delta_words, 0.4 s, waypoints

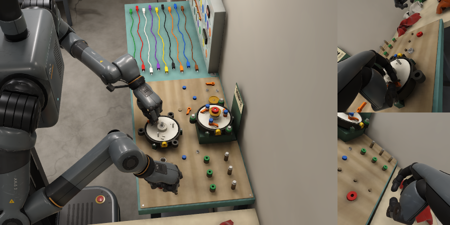R -2 1033 644, 0 100 0, 99 0 11, 4, tips 18 32 108, 25 61 109, 6 44 75, -13 40 66. L -55 1099 964, 15 98 -15, -71 21 67, 0, tips 15 -37 108, 25 -55 111, 6 -45 64, -14 -42 57. Base. Camera 1148, 1 74 67, 100 -1 0

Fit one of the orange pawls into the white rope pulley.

R left 1 up 1 away 1 tipaway 0 open 1t500499500i500499500m500500500r500500500 L left 8 away 11 ccw 1t507486492i499518486m500500500r500500500 B500500500
